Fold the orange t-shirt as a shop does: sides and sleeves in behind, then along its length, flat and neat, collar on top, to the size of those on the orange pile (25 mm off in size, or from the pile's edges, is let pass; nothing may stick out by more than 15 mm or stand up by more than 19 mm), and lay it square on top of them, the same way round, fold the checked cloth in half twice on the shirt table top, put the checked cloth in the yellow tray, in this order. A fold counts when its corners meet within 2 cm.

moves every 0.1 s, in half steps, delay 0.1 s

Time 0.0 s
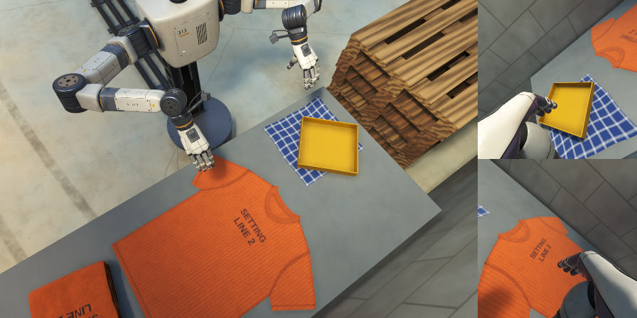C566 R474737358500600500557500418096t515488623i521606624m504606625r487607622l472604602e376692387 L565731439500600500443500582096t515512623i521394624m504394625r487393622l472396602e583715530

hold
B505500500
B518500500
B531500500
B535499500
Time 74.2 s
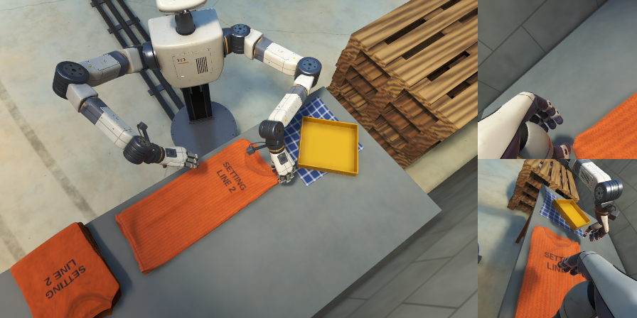C566 R450760358500600500597500525096t515488623i521606624m504607625r488607622l472604602e369695402 L546778353500600500447501585031t515476624i521430625m504430625r487431622l472428610e576734446

hold
hold
hold
hold
R496498500497500499500
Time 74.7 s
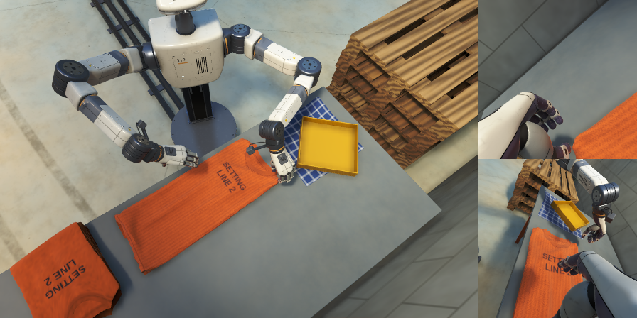C566 R450758358500600500597500525096t515488623i521606624m504607625r488607622l472604602e369694403 L546778353500600500447501585031t515476624i521430625m504430625r487431622l472428610e576734446

R490494499495498499500
R482490497492496495500e484494512
R475486496491494493500e480492517
R467482496489494493500e472490523
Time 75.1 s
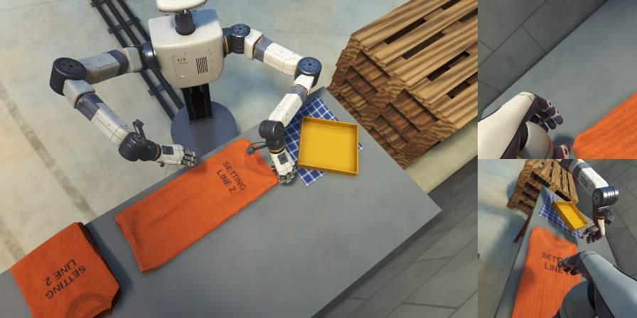C566 R448756358502600497596499527096t515488623i521606624m504607625r488607622l472604602e367694404 L546778353500600500447501585031t515476624i521430625m504430625r487431622l472428610e576734446

R462478495483492491500e465490528
R456476496479490489500e459492533
R450474497478488487500e453492539
R446472499477488485500e449496544
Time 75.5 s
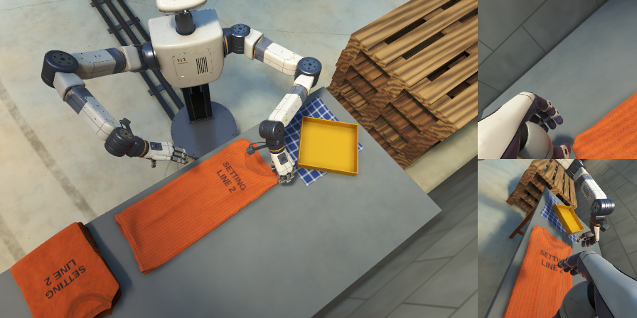C566 R440752356510598485594496533096t515488623i521606624m504607625r488607622l472604602e360692409 L546778353500600500447501585031t515476624i521430625m504430625r487431622l472428610e576734446

R445468502474488483500e443498550
R445470505470486481500e439504554
R444470508466486478500e437510558
R447470508465488476500e435520559
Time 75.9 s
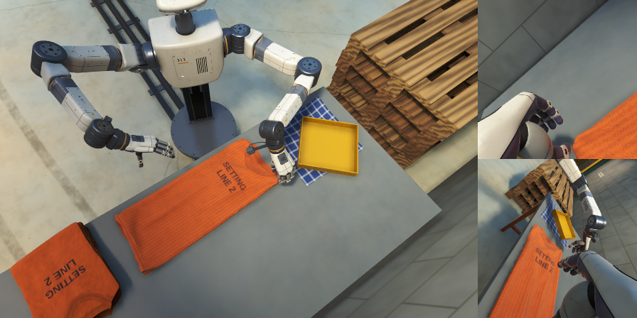C566 R429745356524591468590491543096t515488623i521606624m504607625r488607622l472604602e348691419 L546778353500600500447501585031t515476624i521430625m504430625r487431622l472428610e576734446

R449468504466494469500e433532560
R450468497466502462500e432546561
R449468488467510457500e431560560
R450470483468518454500e434574553
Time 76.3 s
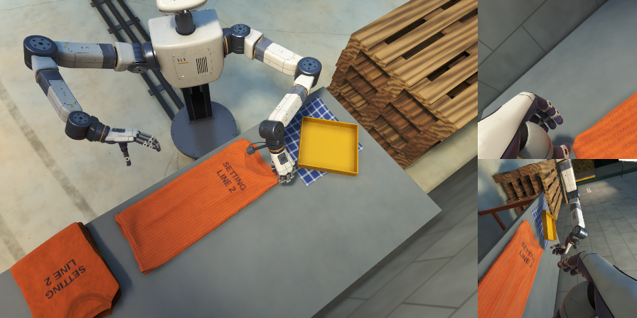C566 R420738356545573448586482548096t515488623i521606624m504607625r488607622l472604602e335698432 L546778353500600500447501585031t515476624i521430625m504430625r487431622l472428610e576734446

R455474478472522452500e440586545
R462482476475526450500e448598538
R471488475479526449500e459608524
R485496474483526452500e469618511
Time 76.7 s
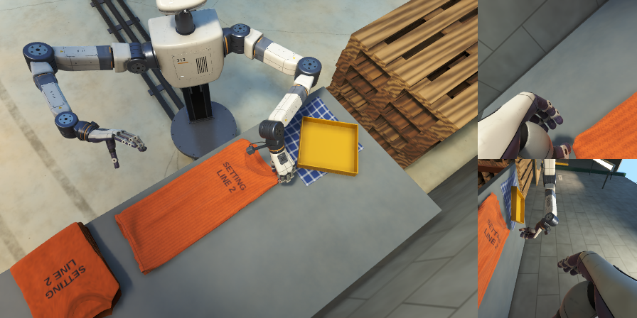C566 R411732351555543428583461539096t515488623i521606624m504607625r488607622l472604602e322715441 L546778353500600500447501585031t515476624i521430625m504430625r487431622l472428610e576734446

R497500472489526453500
R510506462499528454500
R520510451513528455500e513620462
R529518443526526457500e530618448
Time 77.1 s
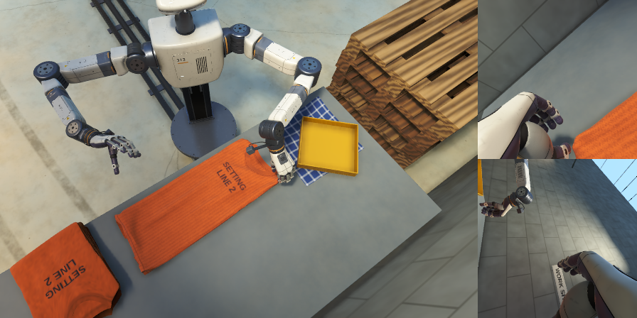C566 R411731343550522417572436526096t515488623i521606624m504607625r488607622l472604602e318739441 L546778353500600500447501585031t515476624i521430625m504430625r487431622l472428610e576734446

R548524444533520462500e541606439
R572534453540512469500
R599540467542502477500e569584420
R621540484544492488500e580570415
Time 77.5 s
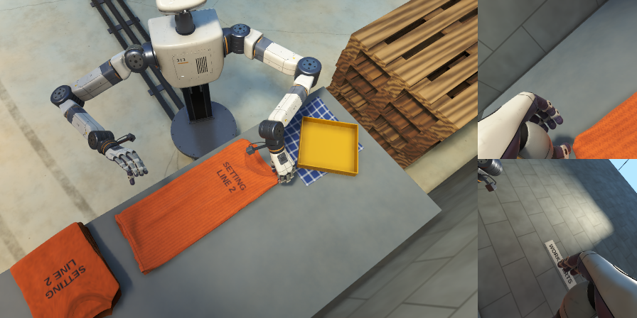C566 R423738333547532418556417500096t515488623i521606624m504607625r488607622l472604602e326760428 L546778353501600500447501585031t515476624i521430625m504430625r487431622l472428610e576734446

R633544498547486500500e586550414
R625552503547482516500e581518417
R596562501544482532500e565490429
R561564501539482542500
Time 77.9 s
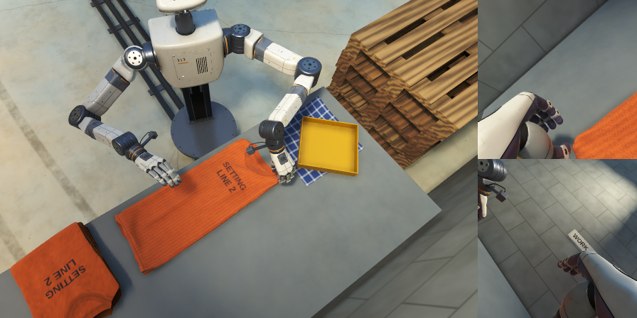C566 R449749333552558437561423479096t515488623i521606624m504607625r488607622l472604602e343770411 L546778353501600500447501585031t515476624i521430625m504430625r487431622l472428610e576734446

R536560506536480546500
R522552517532476546500e531452458
R517542529529470545500e529448462
R510530536525468543500e526444466
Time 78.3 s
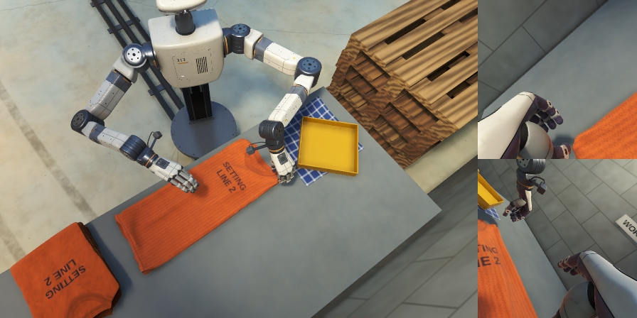C566 R456762337536585461585453476096t515488623i521606624m504607625r488607622l472604602e352763400 L546778353501600500447501585031t515476624i521430625m504430625r487431622l472428610e576734446

R504518542523466540500e527448470
R497508541520466534500e525452476
R493500544519466528500e523452480
R488494539517468525500e517456485
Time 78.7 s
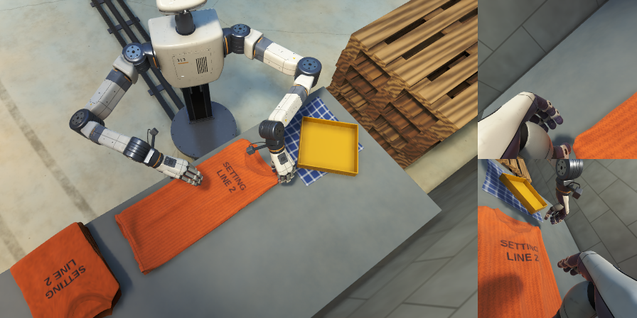C566 R456765346518597482598480493096t515488623i521606624m504607625r488607622l472604602e357752394 L546778353500600500447501585031t515476624i521430625m504430625r487431622l472428610e576734446

R487488538515470521500e520454483
R489484532513472518500e518458487
R488484528511476514500e514464489
R488484523510478513500e512470493
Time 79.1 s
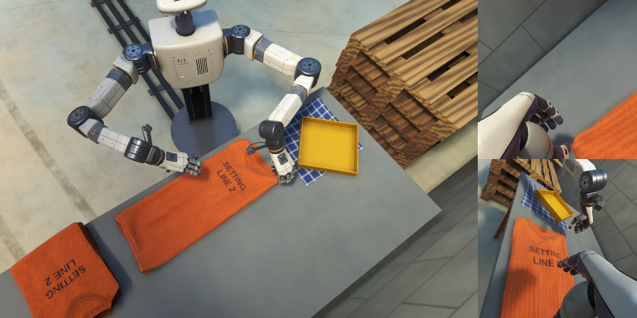C566 R453763354507600494599494513096t515488623i521606624m504607625r488607622l472604602e361744392 L546778353500600500447501585031t515476624i521430625m504430625r487431622l472428610e576735446

R489488521508482509500e510478494 Le499498498
R492488514506486506500e509484495
R493494509503492505500e506488499
R496496505502496503500
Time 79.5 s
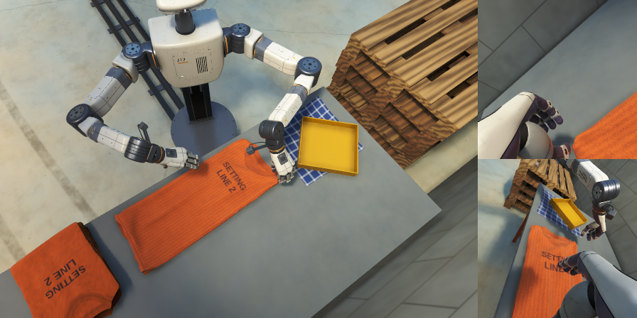C566 R450761358501600499597499524096t515488623i521606624m504607625r488607622l472604602e363739391 L546778353500600500447501585031t515476624i521430625m504430625r487431622l472428610e576734446

hold
hold
hold
hold
hold
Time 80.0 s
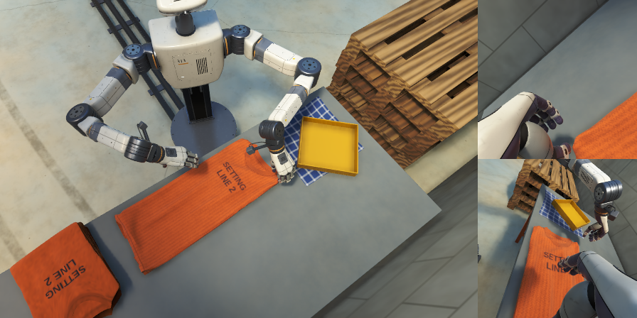C566 R450760358500600500597500525096t515488623i521606624m504607625r488607622l472604602e363738391 L546778353500600500447501585031t515476624i521430625m504430625r487431622l472428610e576735446

R504500500 B500500499
R509500499500498500500 B500500496
R516500500500496500500 B500500492
R523500500500494500500 B500500488
R529500502500494500500 B500500485
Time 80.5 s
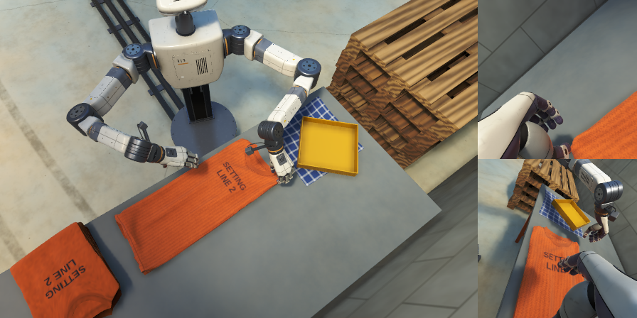C566 R450760358500600500597500525096t515488623i521606624m504607625r488607622l472604602e363738391 L545778352500600500448501586031t515476624i521430625m504430625r487431622l472428610e575735445

R535500500500494500500 B500500483
R539500500500492500500 B500500481
R542500501500490500500 B500500479
R545500501500490500500 B500500478
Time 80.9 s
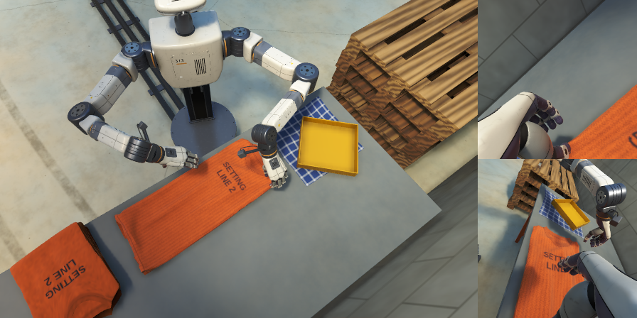C566 R450760358500600500597500525096t515488623i521606624m504607625r488607622l472604602e364737392 L537778347500600500453501588031t515476624i521430625m504430625r487431622l472428610e572735438

R545500501500492500500 B500500478
R545500501500492500500 B500500479
R542500501500492500500e537492488 B500500480
R539500500499492498500e534490487 B500500481
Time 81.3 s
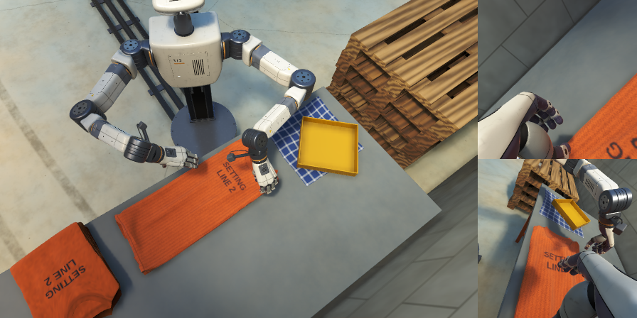C566 R450760358500600500597500525096t515488623i521606624m504607625r488607622l472604602e365737395 L527778341500600500459501591031t515476624i521430625m504430625r487431622l472428610e568735431

R535500500499492498500 B500500483
R529498502 B500500486
R523502503500496500500 B500500489
R516500500 B500500492
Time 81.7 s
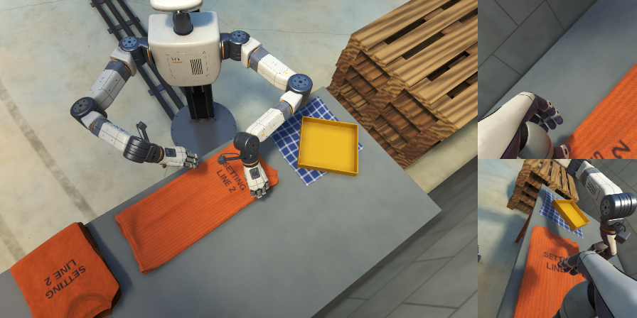C566 R450760358500600500597500525096t515488623i521606624m504607625r488607622l472604602e366736397 L519778338500600500463501593031t515476624i521430625m504430625r487431622l472428610e564734424

R509500499500498500500 B500500496
hold
hold
R500504500t500505501i500495501m500493500r500494500l500496502 L495502496500504500500t500504500i500496500m500496500r500496500l500496500
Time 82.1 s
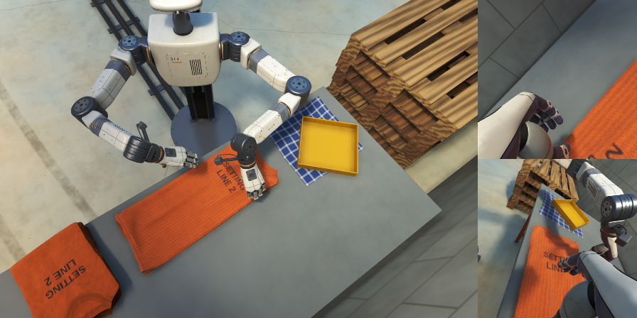C566 R450760358500600500597500525096t515488623i521606624m504607625r488607622l472604602e367736397 L516778337500600500465501594031t515476624i521430625m504430625r487431622l472428610e563734423

R500508500t500511501i500488501m500487500r500488500l500491505 L490502492500510500500
R500514500t500513501i500486501m500487500r500489500 L483504487500516500500i500497500
R500516500t500513500i500488500m500487500r500489500l501494503 L479504484500522500500
R500520500t499512500i500489500m500488500r500489500l501492503 L473506479500528500500
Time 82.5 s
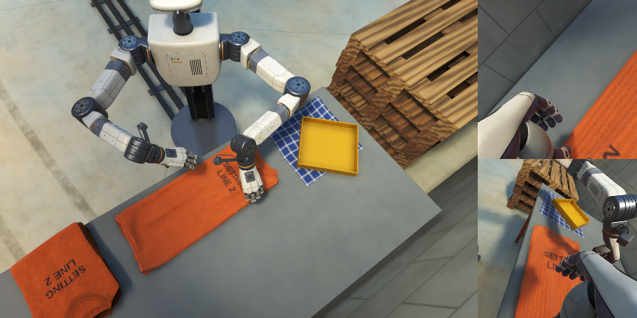C566 R450762358500600500597500525079t516499624i521593626m504594625r488596622l472596607e366737397 L514778335500600500472500596038t515479624i521427625m504427625r487427622l472424610e562735422

R500524500t499513500i500489500m500488500r500489500l501490502 L469506474500532500500
R500528500t500514500i500489500m500488500r500489500l500490502 L466508474500534500500
R502528499t500512500i500489500m500489500r500488500l500487500 L468506473500534500500
R502526499t501507500i500497500m500498500r500492500l500492500 L468506473500534500500
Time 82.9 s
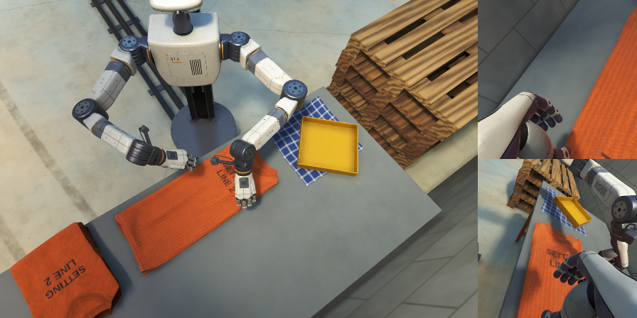C566 R450767358500600500597500525049t515515624i521579626m504579625r488582622l473585609e366740397 L508780330501600500495500600038t515480624i521427625m504426625r487427622l472424610e559736419

R502526499t500501500i500496500m500497500r500496500l500497500 L468506473498534501500
R500528500t500501500i500497500r500497500l500497500 L465508472498534501500
R500526500t501513497i500490498m500494499 L465508472500534500500e470504481
R500526500t500502500i500499500m500498500l500497500e495510503 L465508472500534500500
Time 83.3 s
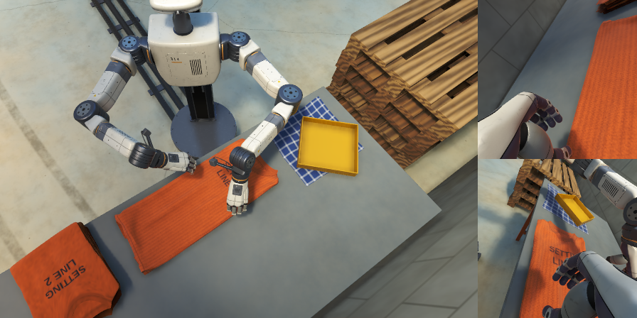C566 R450773358500600500597500525040t515519624i521574626m504575625r488575622l473578609e365743398 L501781324500600500519500598038t515480624i521427625m504426625r487427622l472424610e555738416

R500528500t500508499i500496500m500497500e495508503 L468506473500534500500
R500526500t499494501i500504501m500501501 L466506474498536501500
R501528502 L466510474500536500500
R502528499 L465508472500534500500
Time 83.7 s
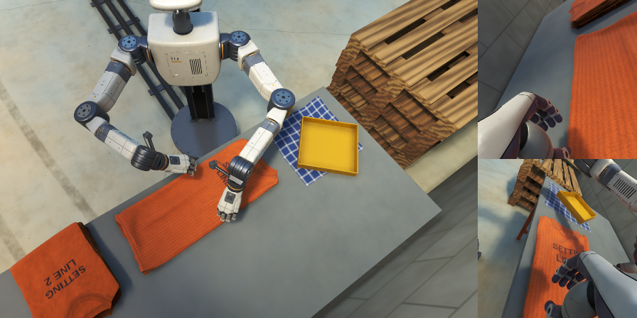C566 R450778358500600500597500525032t515524624i521571625m504572625r488574622l473576609e365745398 L494783318500600500543500590038t515480624i521427625m504426625r487427622l472424610e547739411

R500532500 L465510472500532500500
R500542500 L465526472500530500500
R500554500 L467542475500524500500
R502560499 L475552482500514500500
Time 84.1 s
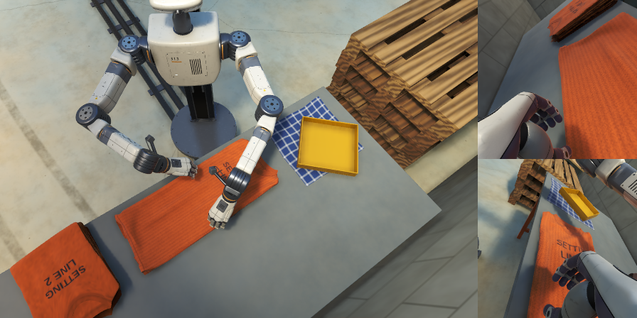C566 R450786358500600500597500525037t515521624i521573626m504573626r488574622l473576609e365748398 L487786313500600500562500579038t515480624i521427625m504426625r487427622l472424610e536743406

R500556500 L489552490
R500542500e498512501 L498542497
R500530500e498508501 L500530500
R500514500 L498516501
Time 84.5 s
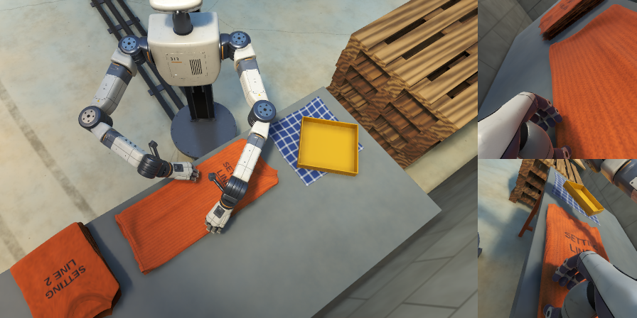C566 R450796358500600500597500525037t515521624i521573626m504573626r488574622l473576609e364754399 L484796311500600500565500576038t515480624i521427625m504426625r487427622l472424610e529748404

hold
L500502500
R500500500
hold
R500502500 L500502500
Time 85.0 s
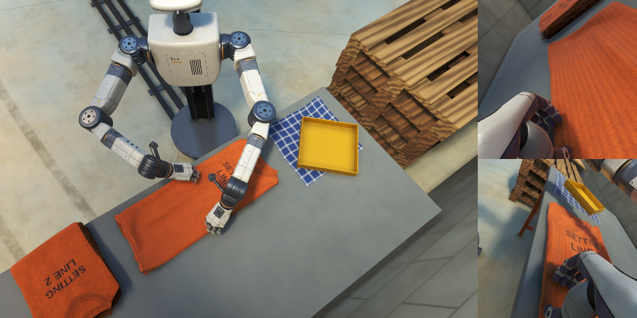C566 R450797358500600500597500525037t515521624i521573626m504573626r488574622l473576609e364754399 L484797311500600500565500576038t515480624i521427625m504426625r487427622l472424610e529749404

R500504500 L500504500
R500506500 L500506500
R500508500 L500506500
R500508500 L500508500
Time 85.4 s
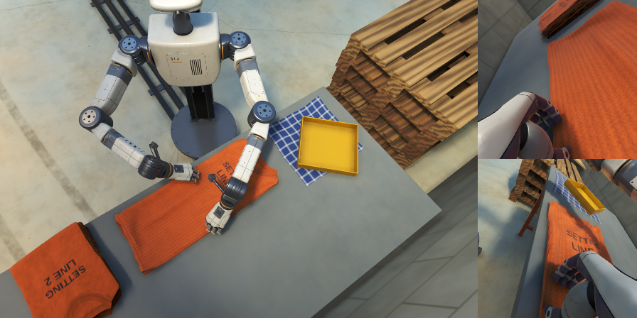C566 R450798358500600500597500525037t515521624i521573626m504573626r488574622l473576609e364755399 L484798311500600500565500576038t515480624i521427625m504426625r487427622l472424610e529750404

R500508500 L500508500
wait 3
Rt500499501
R500506500 L500506500
Rt501499501 L502508499i501500500
R499508498i500501500m500501500
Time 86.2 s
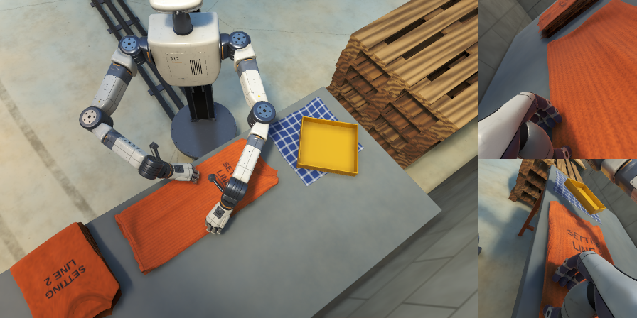C566 R450799358500600500597500525037t515520625i521573625m504573625r488574622l473576609e364755399 L484799311500600500565500576038t515480624i521427625m504427625r487427622l472424610e529750404

L500508500
hold
Lm501500500
Rt500500499
hold
Rt500504499i500499500m500498500r500497500l500498500 Lt500498500i500502500m500502500r500503500l500501500
Ri500496500m500495500r500495500l500495500 Lt500495500i500505500m499505500r500506500l500503500
Rt500504500r500495500
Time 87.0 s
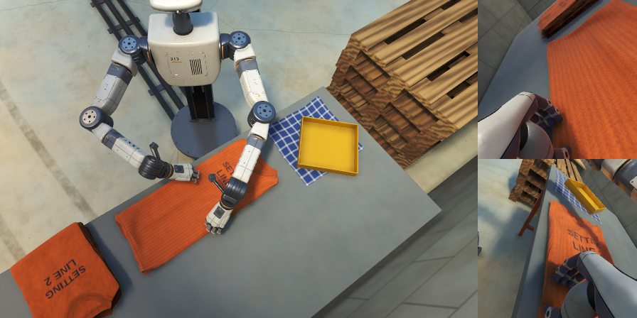C566 R450799358501600500597500525037t515521624i521573625m504573625r488573622l473576609e364755399 L484799311500600500565500576038t515479624i521427625m505427625r487427622l472424610e529750404

R499508498t500504500i500495500m500495500r500495500l500495500 L502510499t500495500i500505500m500505500r500506500l500504500
Ri500495500m500495500r500494500l500495500 Lt500495500i500505500m500505500r500506500l500504500
Rt500503500m500495500r500494500l500495500 Li500505500m500505500r500506500l500505500
R499510498t500504500i500495500m500495500r500494500l500495500 Lt500495500i500505500m500505500r500506500l500506500
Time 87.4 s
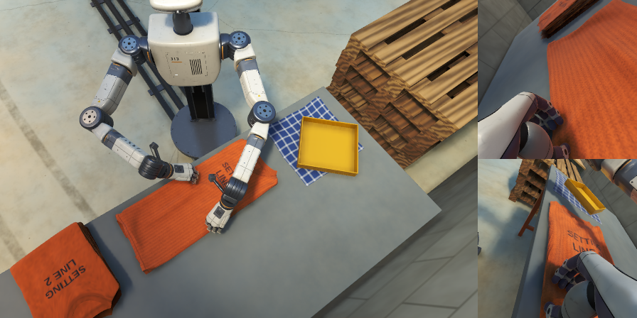C566 R450799358501600500597499525028t515525624i521568625m504568625r488567622l472569609e364756399 L484799311500600500565500576028t515475625i521432625m504433625r487435622l472429610e529750404

Ri500495500m500495500r500494500l500495500 Lt501494500i500505500m500505500r500506500l500506500
Rt500504500i500495500m500495500r500494500l500495500 Li500505500m500505500r500506500l501506499
Rt500504500i500495500m500495500r500494500l500495500 Lt501494500i500505500m500505500r500506500l501507499
Rt500505500i500495500m500495500r500494500l500495500 Lt500494500i500506500m500505500r500506500l500506500
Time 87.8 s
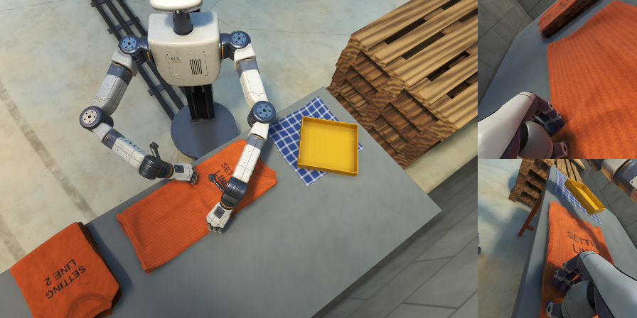C566 R451799359501600500597499525020t515527624i521563625m504562625r488559622l472563609e364756399 L484799311500600500565500576018t515471625i521437626m504438625r487442622l472436610e529750404

Rt500505500i500495500m500495500r500494500l500495500 Lt500493500i500506500m500505500r500506500
Rt500506500i500494500m500495500r500494500l500494500 Lt500493500i500506500m500505500r500506499l500504500
Rt500506500i500494500m500495500r500494499l500494500 Lt500492499i500506500m500505500r500506499l500506500
Rt500507500i500493500m500495500r500495499l501494500 Lt500491499i500507500m500506500
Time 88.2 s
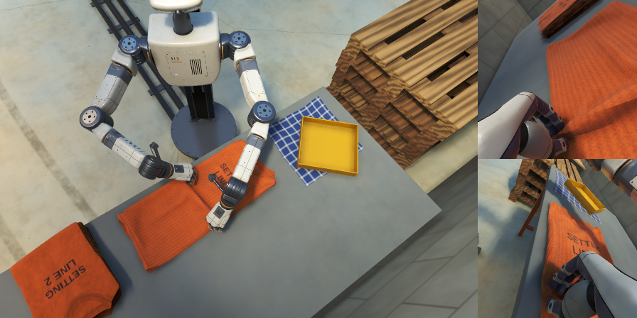C566 R451799359501600500597499525012t515531625i521559626m504557625r488552622l472557609e364756399 L484799311500600500565500576009t515467625i521443626m504443626r487449622l472442609e529750404

Rt501507499i500493499m500494499l501494500 Lt500496499i500508499m500506500l500505500
Rt501508499i500492498m500494499 Li500506498m500507499l501505500
Rt501508499i500492498m500494500 Lt501494499i499504499m500505499
R499508498t501505499i500497499m500497500r500499500 Lt501485496i499506498m500503498
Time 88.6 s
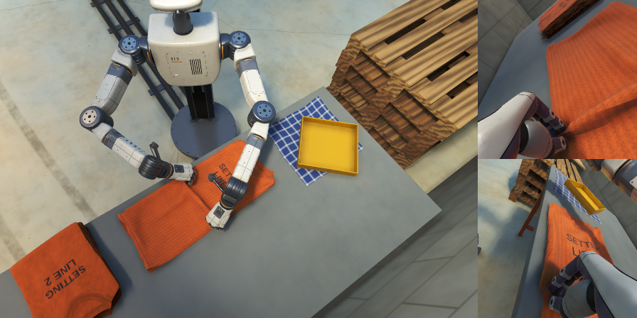C566 R451799359501600500597499525002t514535625i521553626m504551625r488548621l473550610e364756399 L484799311500600500565500576004t514467626i522448626m504448627r487453621l472449609e529750404

R499502498501498502500t502514496i499492497m500497498 L504506500t503473491i498511496m501505497
R502496499t504527490i498485494m501493496 L507498500t504462484i498518492m501509495
R505484501503500501500t506538482i498481491m501490494 L513488502t506458480i498521490m501511494
R511474507t506539480i498481491m501489494 L517476506i498522490
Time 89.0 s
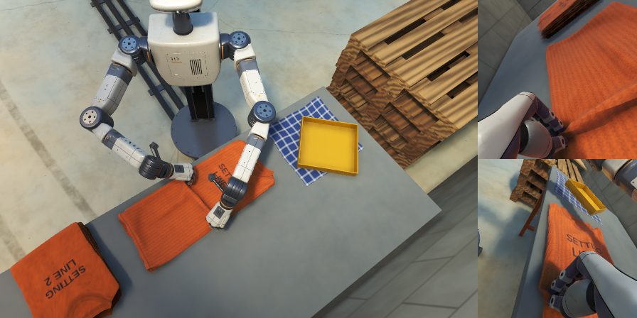C566 R451799358500600500597500526000t514536625i521548625m504551626r487548622l473549609e365755399 L484798311500600500565500576002t514465626i521448626m504448626r487453621l473451609e529750405

R520464514503500498500 L524466514499500503500
R527460519504500495500 L527462519498500504500t505459479
R530462519505500492500 L533462520498500504500
R528464520505500492500m501488494 L531462521
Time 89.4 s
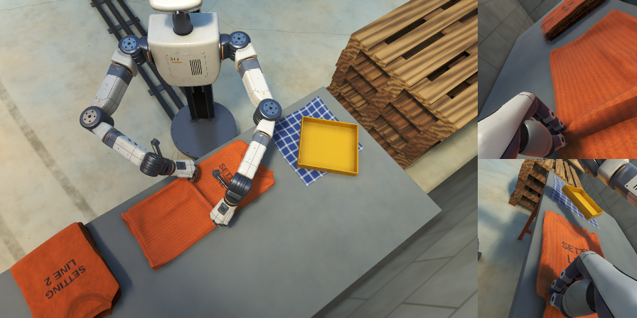C566 R454792361502600502597498525000t513538625i520549625m503551626r487547622l473549609e366753398 L489792313499600499565501576001t515464626i522448626m504448626r487453621l473451609e536748407

R528462520505500492500t506537481 L531460521499500503500
R528460520505500492500i498480490 L530460519499500503500
R531462521505500492500t507537481e510484494 L532460518498500504500
R530462519506500494500 L530462519
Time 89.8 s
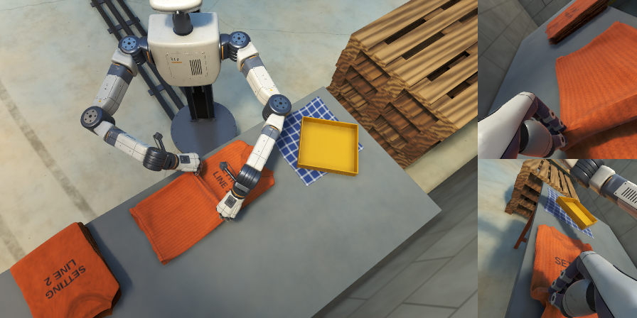C566 R460784365507600506596492525000t513539624i521549625m502549625r487547622l473549609e368752397 L495784318497600498564503576001t515464626i522448626m504448626r487453621l473451609e545746410

R528462520506500494500 L531464521499502503500e535484519
R527462519505500492500i496479489m503488494 L530462519499500503500e533482520
R525468518503500494500 L528466516499500503500e527488519
R521474516502500496500t506535482 L523472515499500503500e523490515
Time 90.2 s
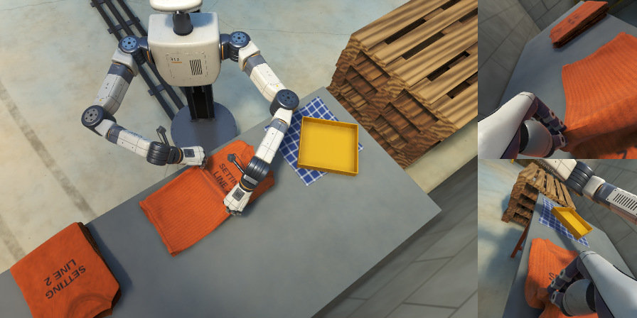C566 R466776369511599509596487525000t514542624i522550626m503550626r487547622l473549609e370749396 L501777322495600497565506576001t515464626i522448626m504448626r487453621l473451609e552743414

R516480511502500496500 L518480510
R511486507 L513486506
R505492504 L506490503498500501500
Ri495478489
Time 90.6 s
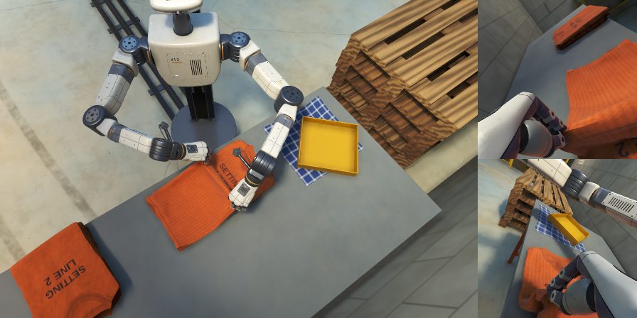C566 R470772372514598511596484525000t516542624i523550626m508552627r487547622l473549609e372748396 L505772324494600496565507576001t515464626i522448626m504448626r487453621l473451609e556741417

hold
hold
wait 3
R505494504502500499500 L504496502
R509488507 L509488507
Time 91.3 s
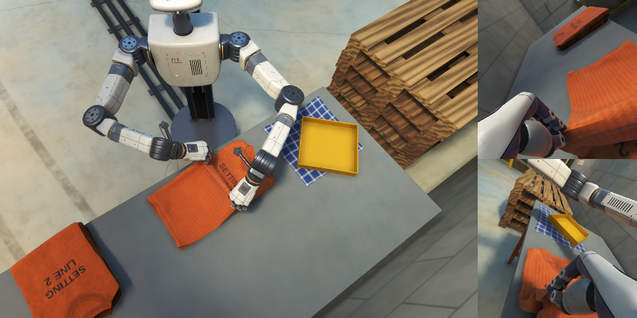C566 R470772372514598511596484525000t516542624i523550626m508552627r487547622l473549609e372748396 L505772324494600496565507576001t515464626i522448626m504448626r487453621l473451609e556741417

R514480512502500496500 L516480511
R518474515504500495500 L523474515499500503500
R525468518503500494500 L527468519498500504500
R530462519503500494500 L531462521
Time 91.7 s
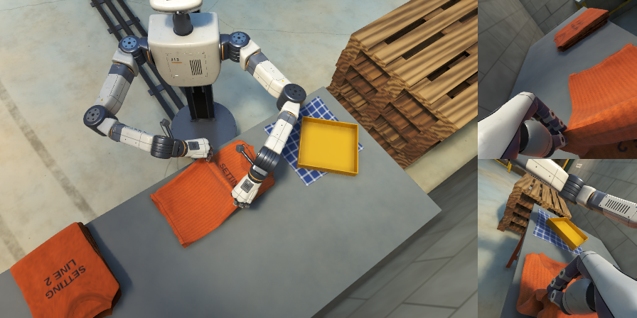C566 R473768374516598513595481524000t515542624i523550626m508552627r487547622l473549609e373747395 L508768326493600495564508576001t515464626i522448626m504448626r487453621l473451609e559740419

R532460523505500492500 L532460523499500503500
R530460524505500492500 L532458523498500504500
R530460524505500492500 L532460523
R530460524505500492500e514480496 L532458523498502504500
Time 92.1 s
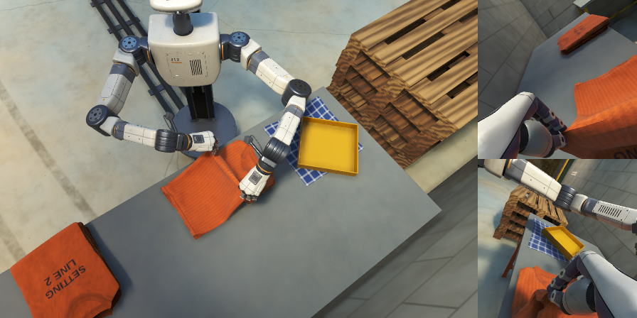C566 R479760378521597515594476524000t515542624i523550626m508552627r487547622l473549609e377745394 L514760331491599494564511576001t515464626i522448626m504448626r487453621l473451609e564739423

R530460524505500492500e519484496 L533460525
R532460523505500492500e517486497 L535460524499500503500
R532462523507500491500 L534460522498500504500
R531460521505500492500 L532460523498500504500
